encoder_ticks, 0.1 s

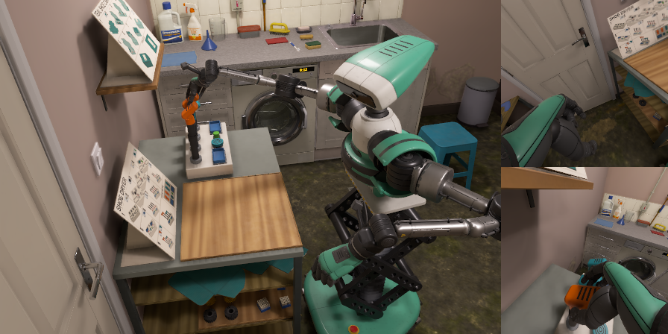R joints 89 57 -59 67 36 -89 97, 636 -549 321, 46 1 -89, 2 -100 0, 49, tips 18 15 124, 21 79 126, 4 78 125, -13 71 122, -28 75 109. L joints 93 124 -81 130 101 -56 10, 336 421 230, 1 -20 -98, -100 -3 0, 29, tips 15 -16 125, 15 -77 126, 7 -44 74, -10 -41 66, -21 -39 59. Torso joints 260. Base. Camera 620 1111 1118, -11 -81 -58, -98 18 -6
3064,2691,1382,2805,2459,1039,3151,49,18,15,124,21,79,126,4,78,125,-13,71,122,-28,75,109,3112,3460,1128,3527,3200,1410,2164,29,15,-16,125,15,-77,126,7,-44,74,-10,-41,66,-21,-39,59,260,0,0,2048

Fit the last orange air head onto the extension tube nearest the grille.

3102,2674,1390,2774,2452,1017,3114,55,16,11,124,21,84,125,4,83,125,-13,82,122,-28,83,109,3112,3461,1127,3527,3200,1411,2163,29,15,-16,125,15,-77,126,7,-44,74,-10,-41,66,-22,-39,59,260,0,0,2048
